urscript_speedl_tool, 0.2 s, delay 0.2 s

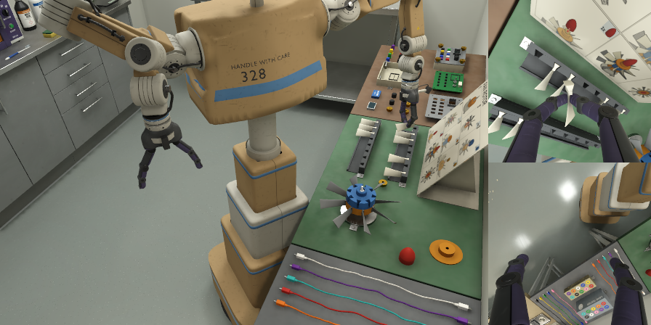R -232 642 757, 0 100 0, 91 0 43, 126, tips 0 -74 146, 0 74 147. L 566 928 1310, 5 97 -22, 22 -22 -95, 0, tips 0 7 145, 0 -8 146. Base. Camera 1809, -5 63 77, 100 8 0

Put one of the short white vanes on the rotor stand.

speedl(in_tool([0.000, 0.000, 0.000, 0.00, 0.00, 0.00]), a=5) # right
rq_move(0) # right
set_thumb([0.000, 0.000, 0.000]) # right
set_index([0.000, 0.000, 0.000]) # right
speedl(in_tool([-0.199, 0.082, -0.001, 0.00, 0.35, -1.70]), a=5) # left
rq_move(255) # left
set_thumb([0.000, 0.000, 0.000]) # left
set_index([0.000, 0.000, 0.000]) # left
set_base([0.000, 0.000, 0.00])
